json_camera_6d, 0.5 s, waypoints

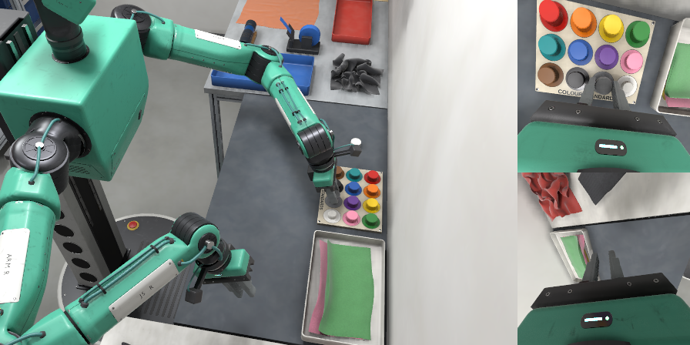R -30 253 1031, 42 65 63, -89 16 43, 20. L 210 60 1346, 34 67 66, -18 74 -65, 31. Base. Camera 1092, 0 -66 -75
{"right": {"position": [-0.030, 0.253, 1.031], "rotation": [-0.174, 0.739, -0.651, -0.890, 0.165, 0.425], "gripper": 0.020}, "left": {"position": [0.210, 0.060, 1.346], "rotation": [0.922, -0.101, -0.374, -0.184, 0.735, -0.652], "gripper": 0.031}, "base": [0.000, 0.000, 0.000]}

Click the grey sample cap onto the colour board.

{"right": {"position": [-0.030, 0.253, 1.031], "rotation": [-0.174, 0.739, -0.651, -0.890, 0.165, 0.425], "gripper": 0.020}, "left": {"position": [0.210, 0.062, 1.350], "rotation": [0.922, -0.101, -0.373, -0.184, 0.735, -0.653], "gripper": 0.025}, "base": [0.000, 0.000, 0.000]}
